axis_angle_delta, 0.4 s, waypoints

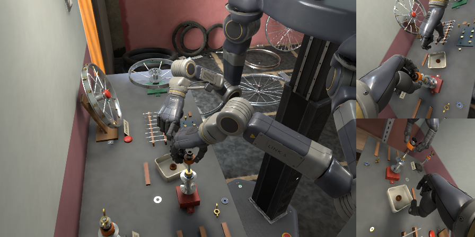R 413 -116 956, 13 11 -99, 76 63 17, 19, tips 16 23 106, 17 71 107, 6 43 74, -10 40 66, -21 39 59. L 447 46 1026, 0 0 -100, -50 87 0, 26, tips 16 -28 124, 21 -68 125, 4 -69 125, -12 -63 122, -27 -65 109. Base. Camera 749 489 1617, -39 -66 -64, -86 51 0

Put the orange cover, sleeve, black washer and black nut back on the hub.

right position: 0.0 0.0 0.0; thumb: 0.0 0.1 0.0; index: 0.0 0.1 0.0; middle: 0.0 0.0 0.0; ring: 0.0 0.0 0.0; little: 0.0 0.0 0.0
left position: 0.0 0.0 -1.9; rotation: -0.99 0.11 -0.02 1.9; gripper: 1.1; thumb: 0.0 -0.9 -0.2; index: 0.0 0.6 -0.1; middle: 0.0 0.2 -0.1; ring: 0.0 0.0 0.0; little: 0.0 -0.1 0.0
base: 0.0 0.0 0.0
